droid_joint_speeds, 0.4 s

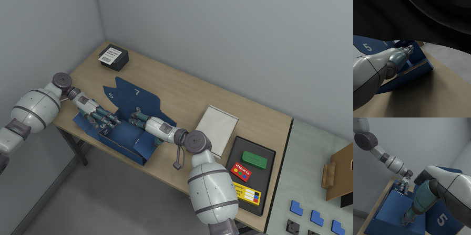R joints 53 33 -51 89 113 -49 -68, 666 34 153, 5 58 -81, 8 81 58, 119, tips 21 -15 151, 22 128 153, 5 130 154. L joints 44 26 -9 54 90 -97 -97, 680 292 -6, -3 -46 -89, 1 89 -46, 35, tips 73 -128 92, 38 -177 120, 6 -189 126. Torso joints 544. Base. Camera 284 -232 987, 52 18 -84, 45 -89 8

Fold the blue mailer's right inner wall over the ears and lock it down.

[-0.03, 0.03, 0.04, 0.00, 0.04, -0.03, -0.05, 0.17, -0.001, 0.020, 0.005, -0.001, -0.010, 0.003, 0.002, -0.119, -0.046, 0.00, 0.00, 0.00, 0.00, 0.00, 0.00, 0.00, 0.83, 0.000, 0.000, 0.000, 0.000, 0.000, 0.000, -0.001, -0.005, -0.005, 0.000, 0.000, 0.000, 0.000]
